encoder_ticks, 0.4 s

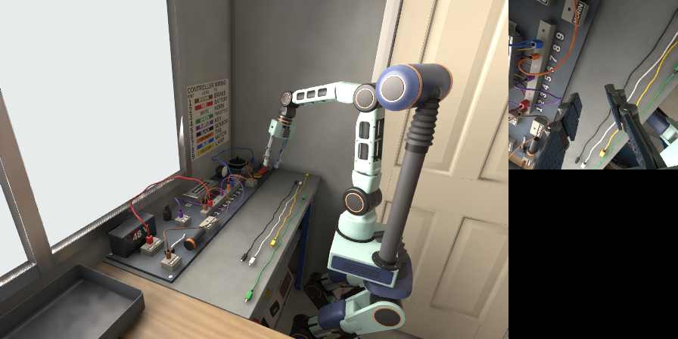R joints 27 1 1 105 15 70 19, 426 -115 193, 18 19 -96, -74 -62 -26, 40. Torso joints 231. Base. Camera 47 1017 678, 35 -85 -40, -92 -39 3
2350,2054,2055,3245,2223,2847,2266,40,231,0,0,2048

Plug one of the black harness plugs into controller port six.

2298,2056,2096,3286,2326,2918,2435,40,231,0,0,2048
